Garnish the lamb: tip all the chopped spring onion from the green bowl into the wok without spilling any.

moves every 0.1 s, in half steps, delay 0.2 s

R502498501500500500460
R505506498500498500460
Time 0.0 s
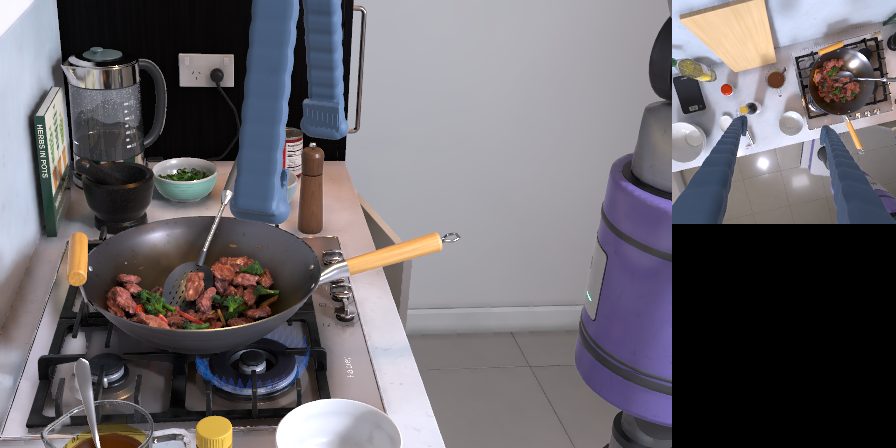C525 R495570438499600500523500597190e580443503

R510518495499498502460
R518538492499496504460
R528558489497492503460
R533580485496488505460
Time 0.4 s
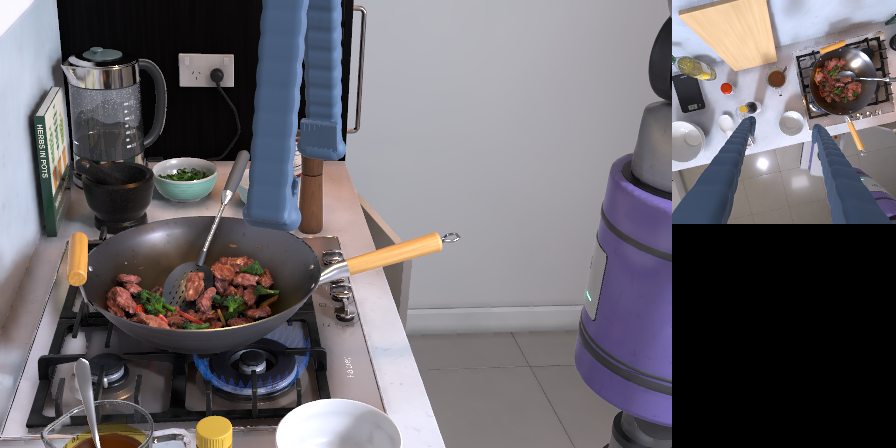C525 R497575437498600499521501598133e581443502

R537600480493486508460
R537614480489486511460
R530618481488486515460
R516610487484486520471
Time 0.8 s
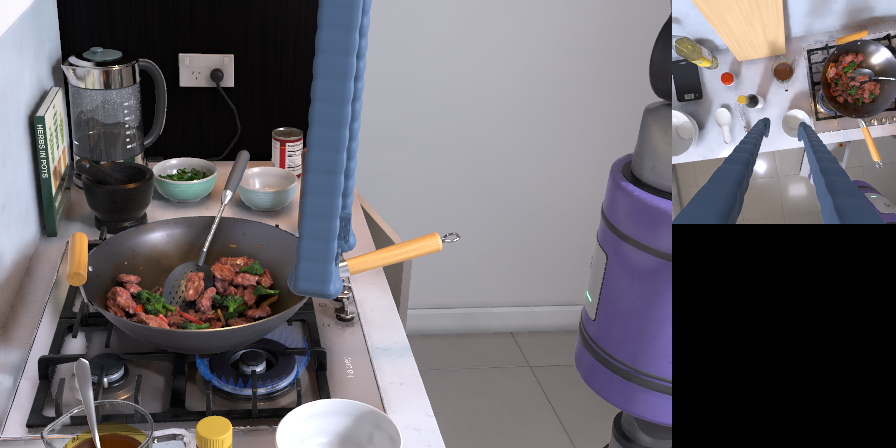C525 R505597433493600495511506599053e584442501

R499592497481488523500
R487574512480492525500
R469552527479496526500
R456528539479500528500
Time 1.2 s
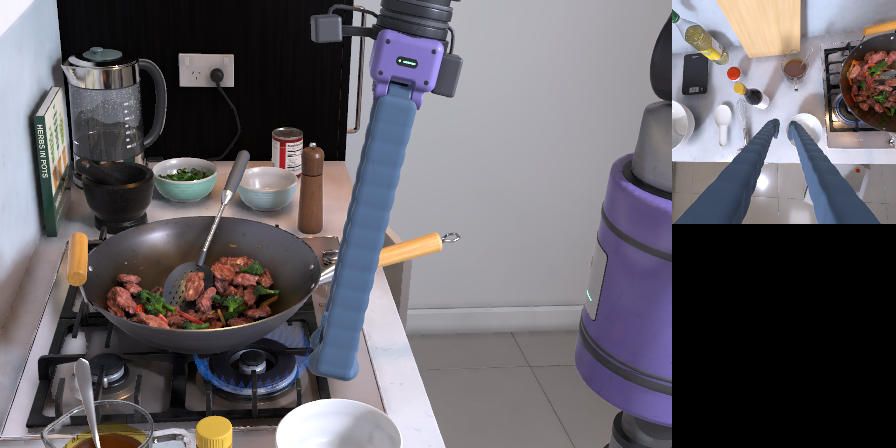C525 R505618432478596481500519598024e586441501

R442500559481504529500
R431480577484508532500
R423466591486510531500
R419456609490512528500
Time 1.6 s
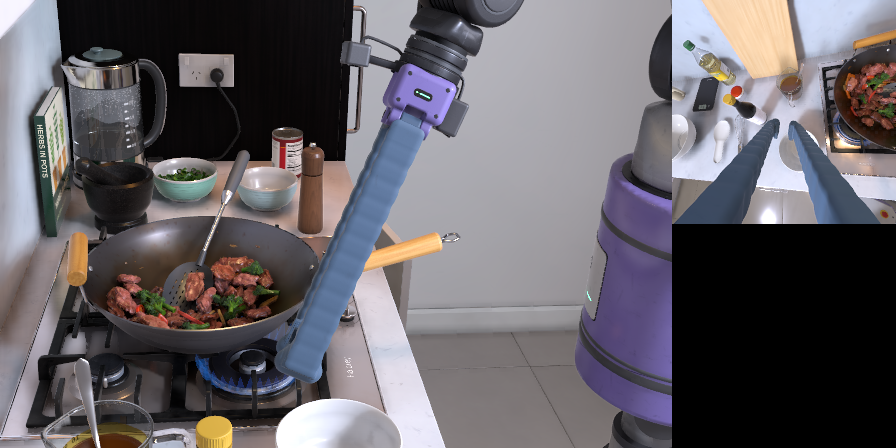C525 R494621443457585469497533594024e585439509

R424454606495514524500
R429454606499516521500
R433456610499518519500
R437462613502518518500
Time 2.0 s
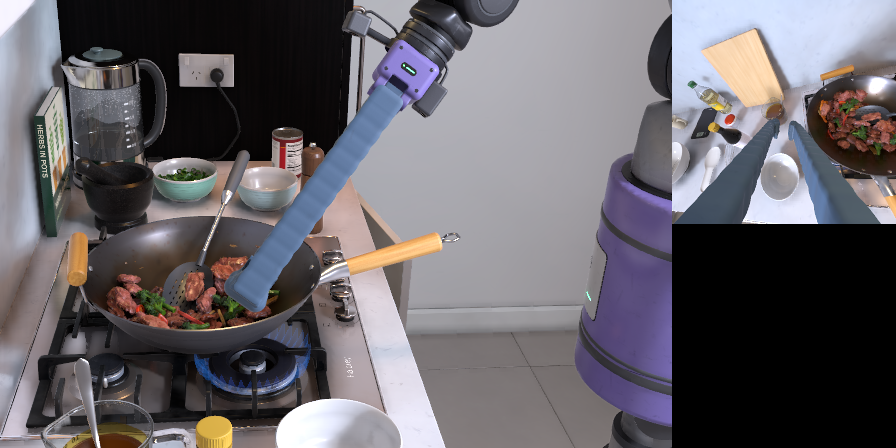C525 R478612466441574468498539592024e583436521

R438466614505518515500
R441468617507518511500
R444474620505520508500
R446480621506520507500
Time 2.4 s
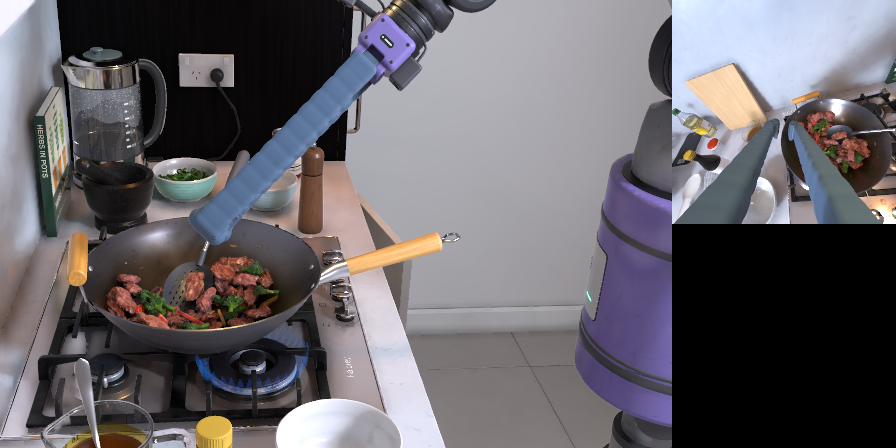C525 R466605491431568475505538592024e583435531

R448486622509520503500
R454490624508520501500
R458498625508518501500
R459502628509518499500
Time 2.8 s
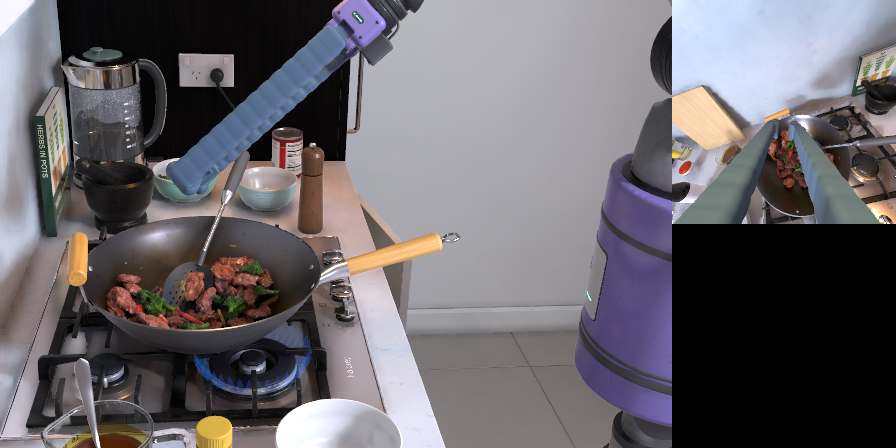C525 R456602518427567486515535592024e581435539

R463506629508520496500
R468510627508520495500
R471516628508518495500
R473520629508518495500
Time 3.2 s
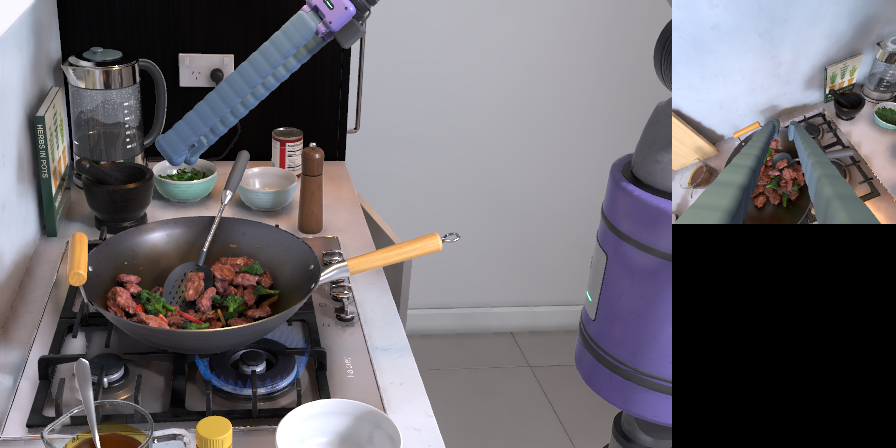C525 R448604546428569498527531591024e577436548

R478524628507516492500
R482526628507516492500
R486528629507516494500
R489532626507516494500
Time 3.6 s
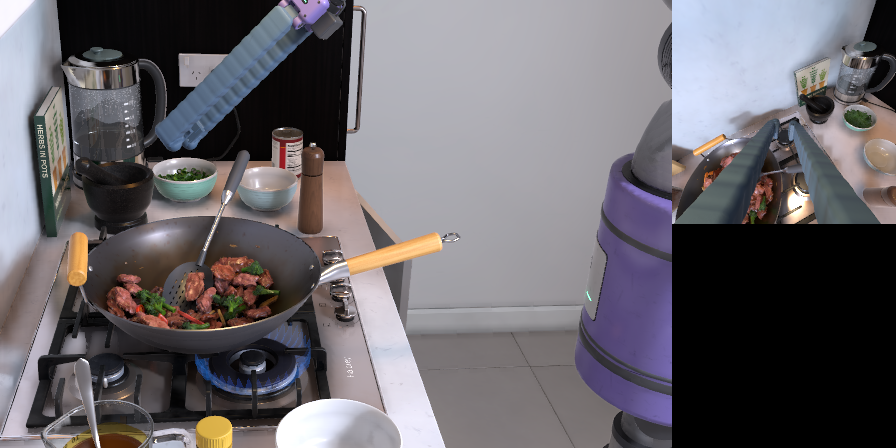C525 R444610574433573507538526589024e571440558

R494536626507516494500
R496536626506516496500
R498540625506514496500
R503542625506514496500
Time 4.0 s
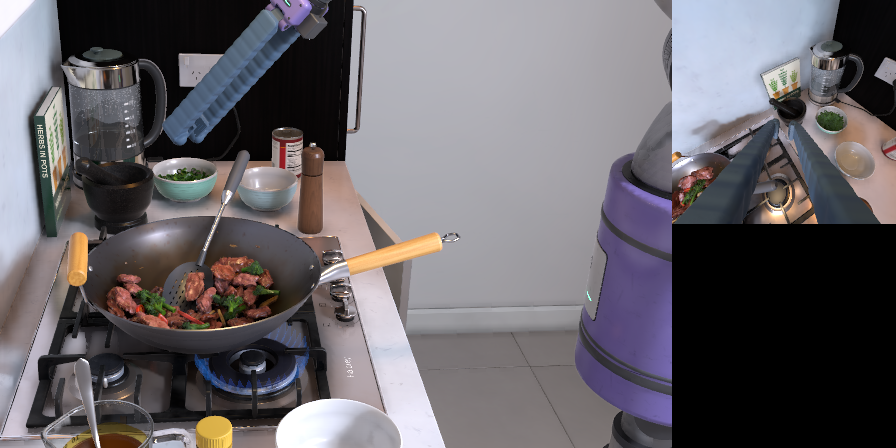C525 R443618601437576516547521585024e564446569

R503542623506514496500
R506544622505514498500
R507546620506514500500
R507546620506512500500
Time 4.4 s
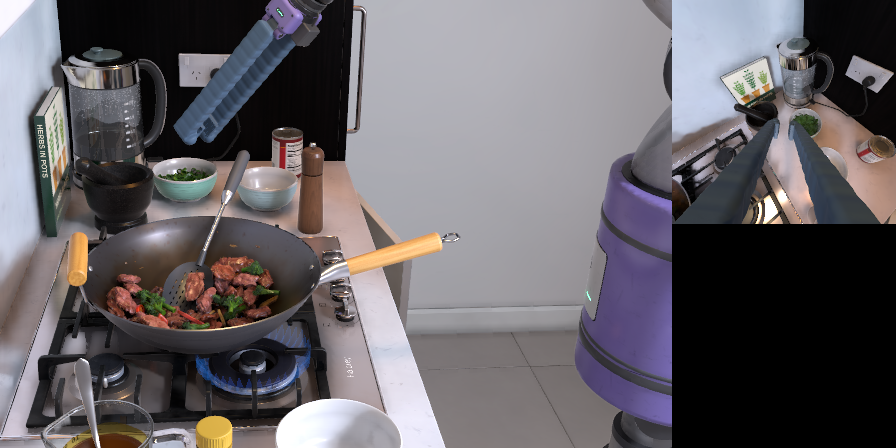C525 R444628628441578523555518581024e557454582

R510540606506510500500
R510532589506510500500
R506522564506508500500
R504514542
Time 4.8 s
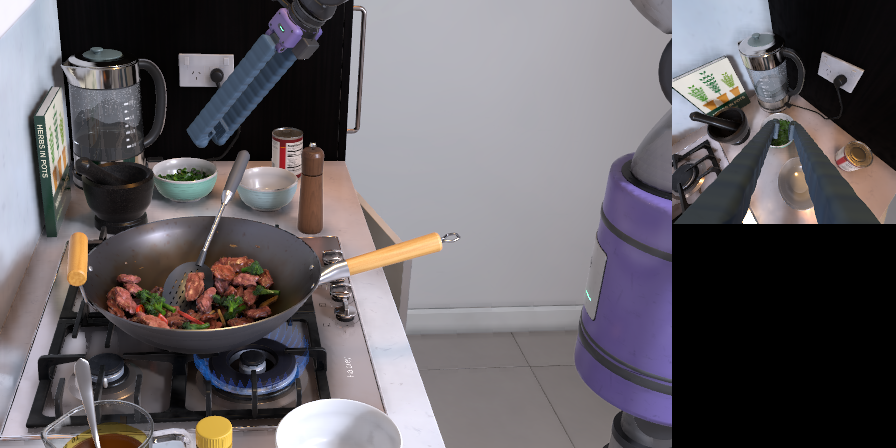C525 R446638652443577529561516578024e552462595

R502506522
R502500505502502501500
R503496499
hold
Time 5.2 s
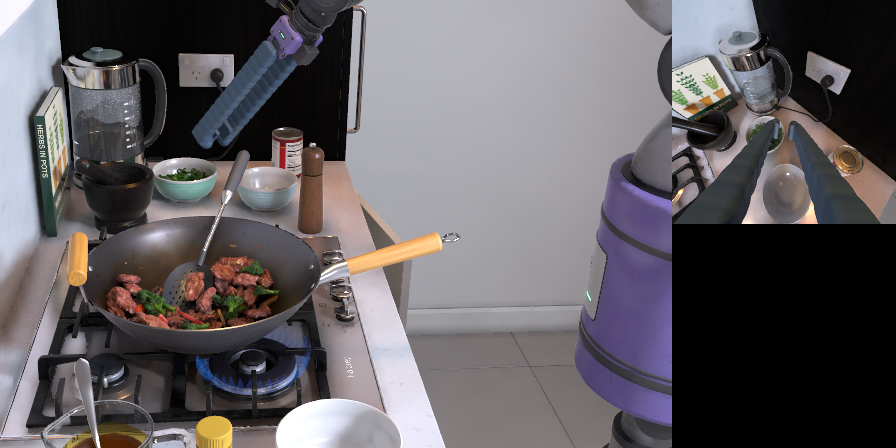C525 R446641657444577531562514577024e550465598

hold
hold
hold
R503494499
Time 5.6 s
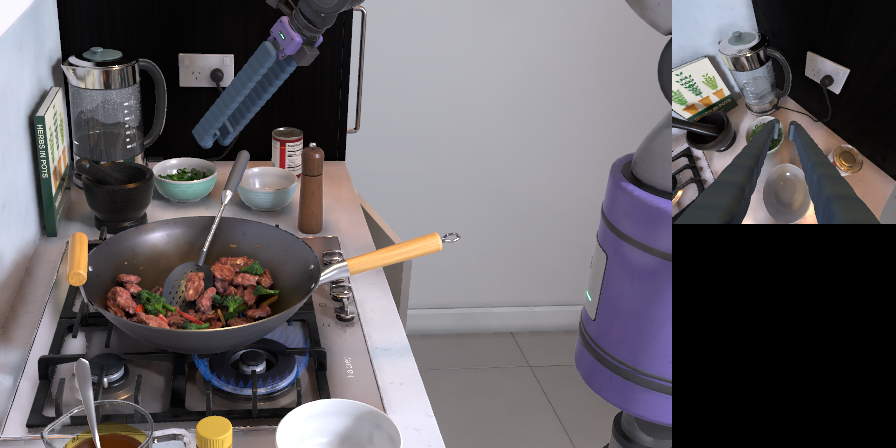C525 R446641657444577532563514577024e550465598

hold
hold
hold
R500508500
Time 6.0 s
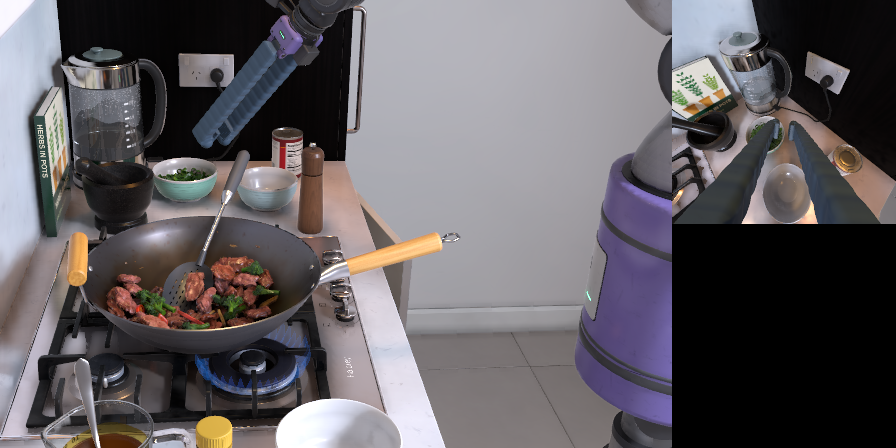C525 R446640657444577532563514577024e551465598

R497522501
R492538504
R489546507
R492546505
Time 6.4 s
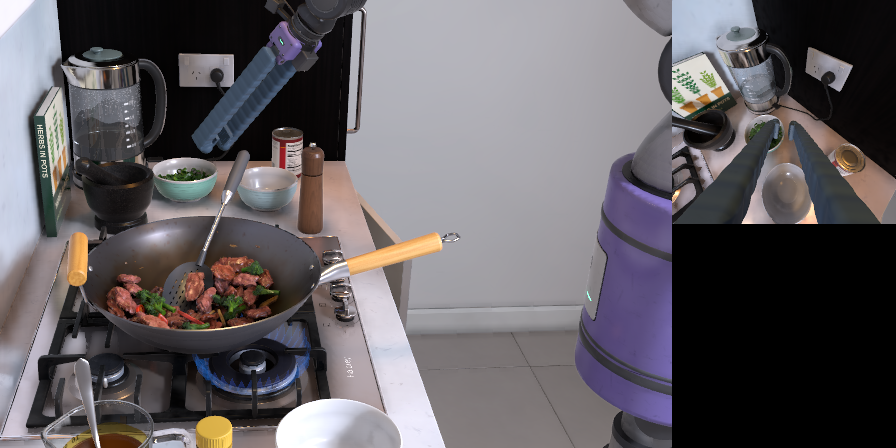C525 R445645658444577532563514577024e547468599

R492538504
R495524502
R499514502
hold
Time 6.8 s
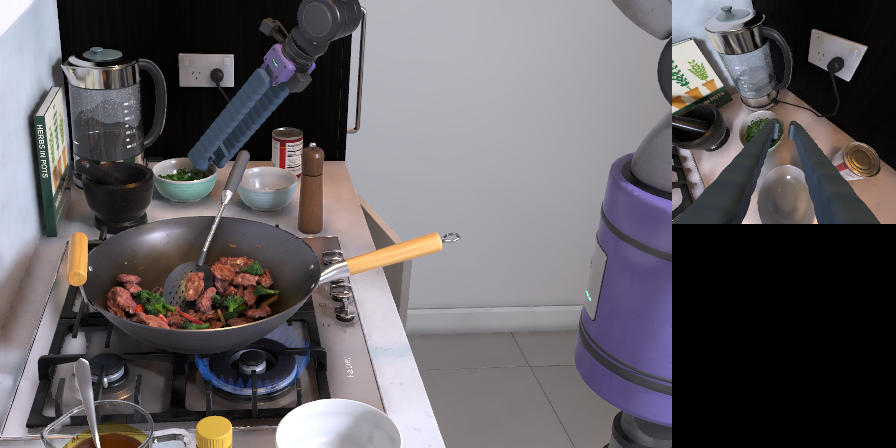C525 R443655659444577532563514577024e542476603

hold
hold
R500496500
hold
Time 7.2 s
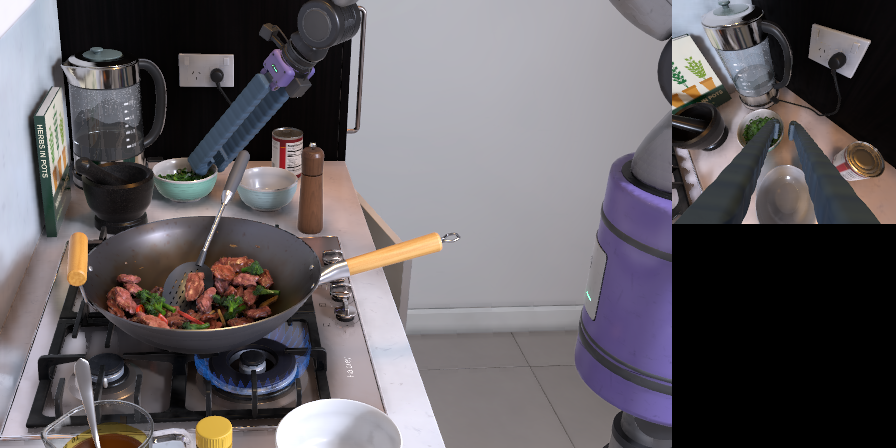C525 R443655659444577532563514577024e541476603

R500496500
hold
hold
R502496501500500500476
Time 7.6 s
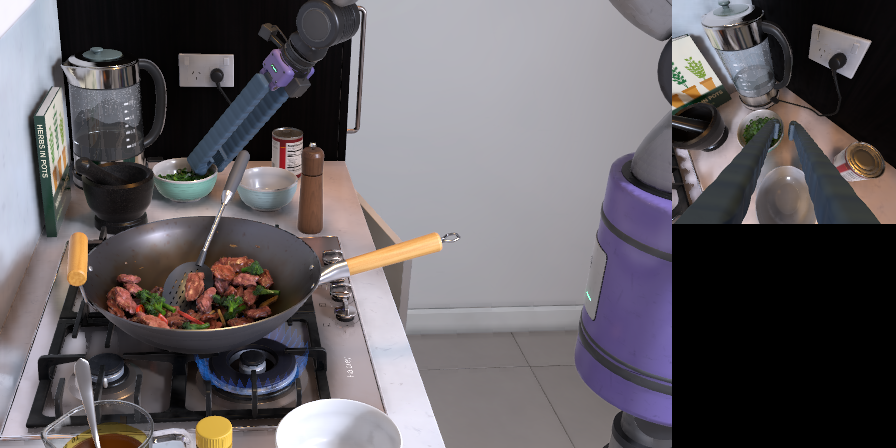C525 R443656659444577532563514577024e541476603

hold
hold
hold
hold
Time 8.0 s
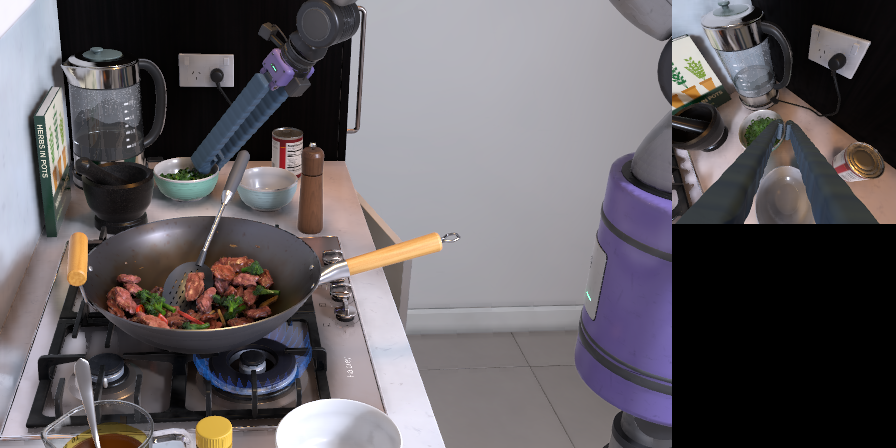C525 R443655659444577532563514577004e541476603

R501490498
R501480498
R500464500
R502452501
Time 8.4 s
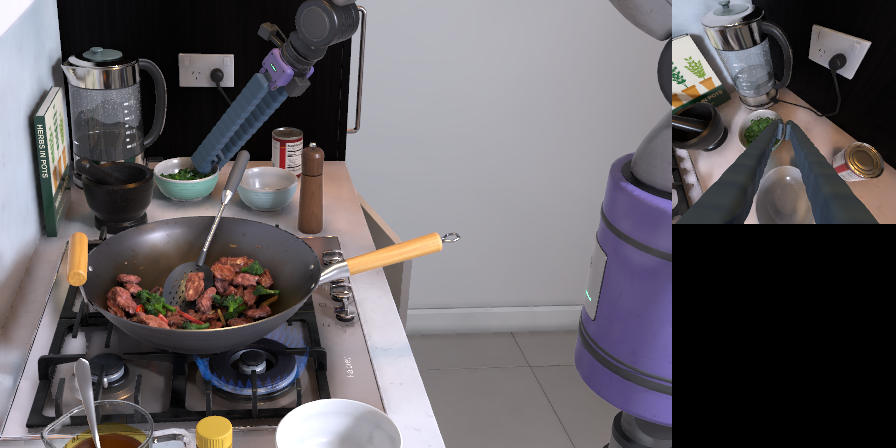C525 R443654659445577532563513577003e542475602

R503446499
R503446499
R503458499
R501474498
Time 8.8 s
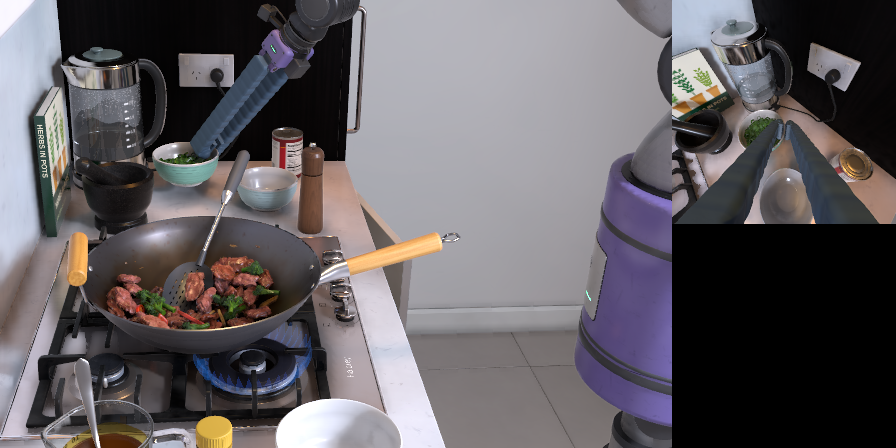C525 R443645659445577532563513577003e547469599

R500486500
hold
hold
hold
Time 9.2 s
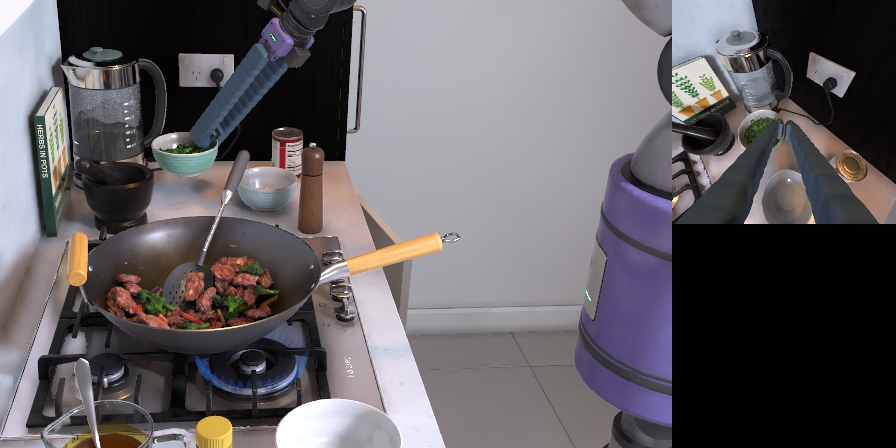C525 R443642659445577532563513577003e548467599

hold
hold
R503494497
hold
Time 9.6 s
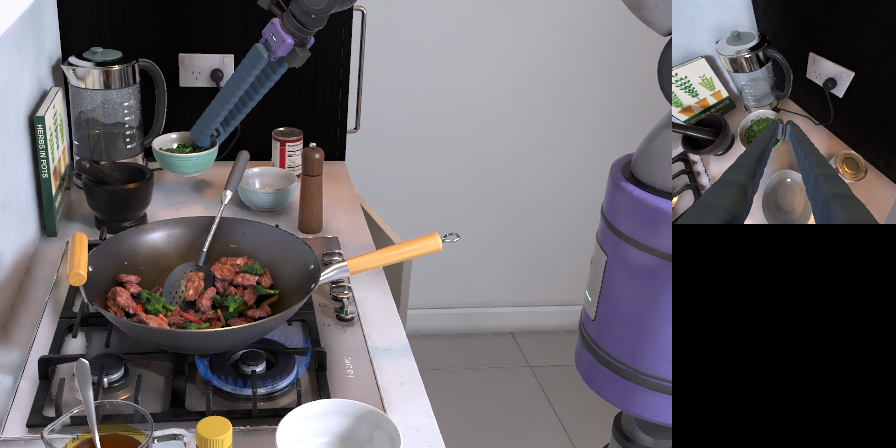C525 R443642659445577532563513577003e548467599

hold
R503492499497500501500
hold
hold
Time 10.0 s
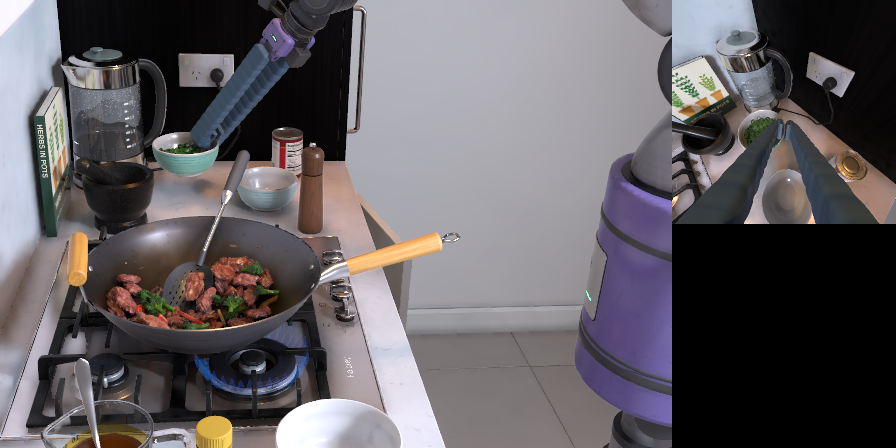C525 R443642659445577532563513577003e549467599

R501482496
R502466494
R504442489
R506424479499498502500
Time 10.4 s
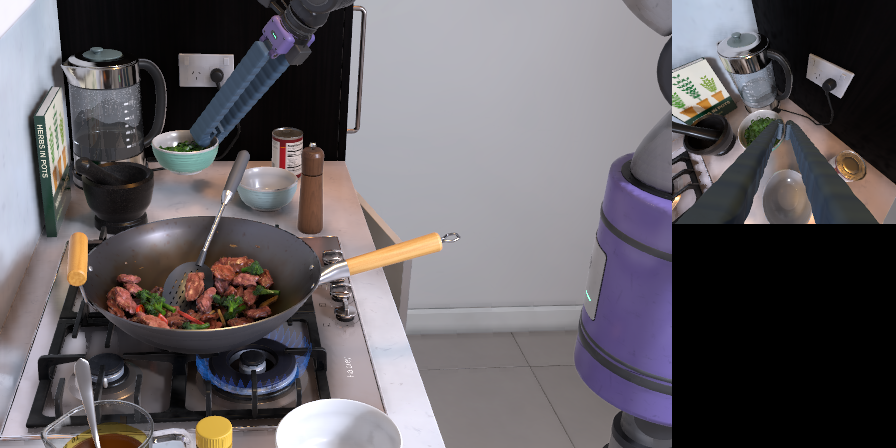C525 R443639659444577532563514577003e550465598

R508412456499496502500
R513410432499494502500
R516420412497490501500
R514432399497488501500
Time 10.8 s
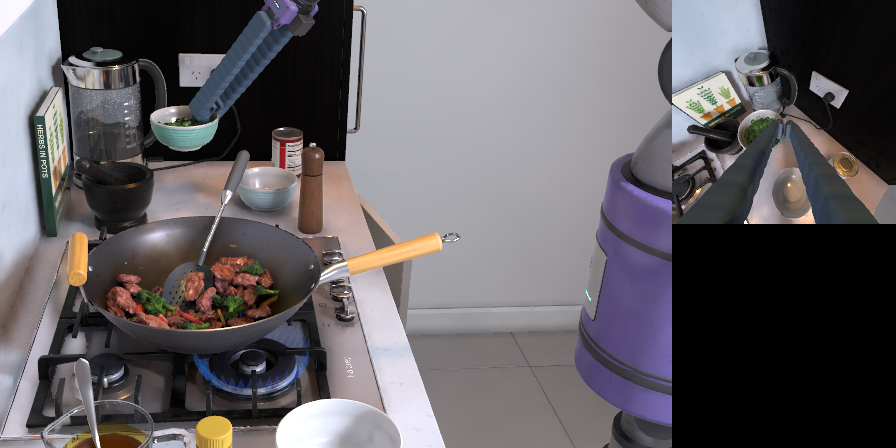C525 R444622650444577531561513578003e560453588

R517448391497488501500
R516460382499486502500
R516468378497484501500
R516474376496484499500
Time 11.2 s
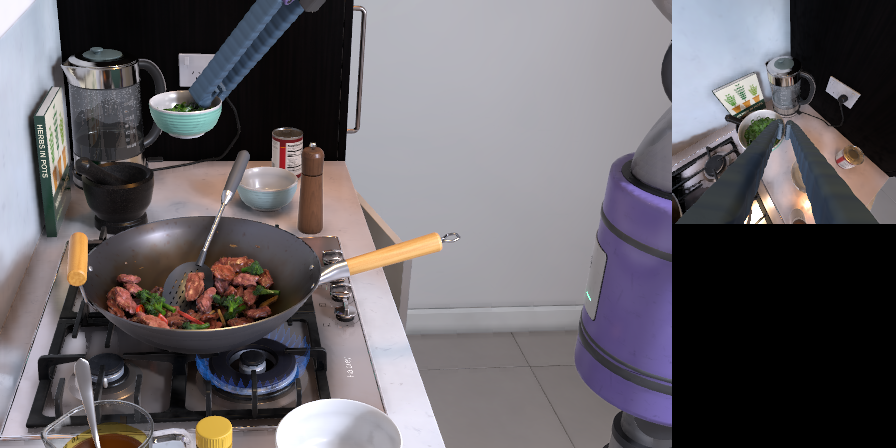C525 R448610627440576526553513584003e570443576

R515480375496484499500
R515484375497482501500
R515488375497482501500
R516492371496480500500
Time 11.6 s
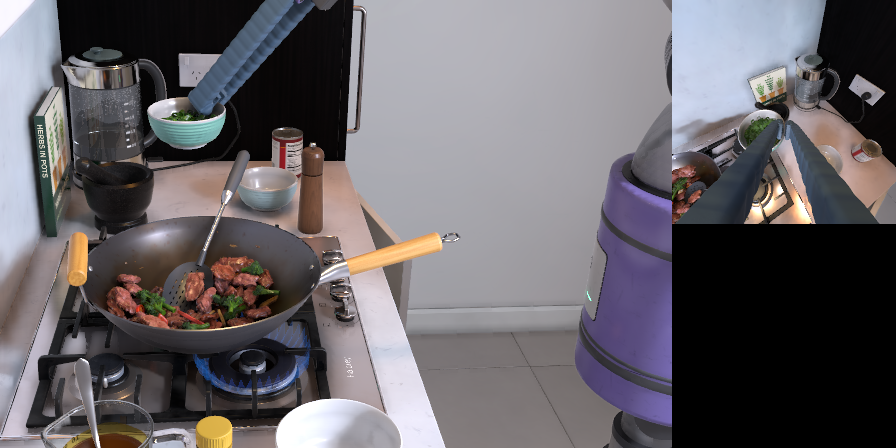C525 R451607602438576519543513589003e577438565

R511494372500476500500
R506496374504470500500
R496496375511464500500
R488494378515458501500
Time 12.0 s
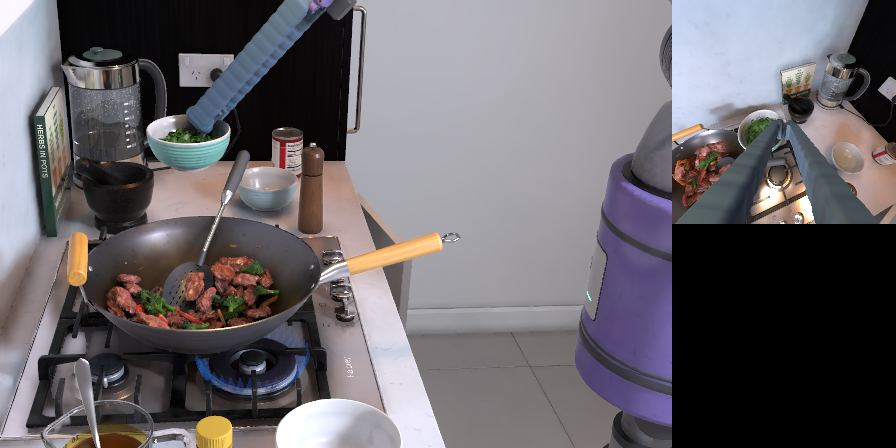C525 R453606575436576511528509596003e580435555

R482494387518456504500
R480494399521456508500
R479494413522456510500
R477492430524458509500
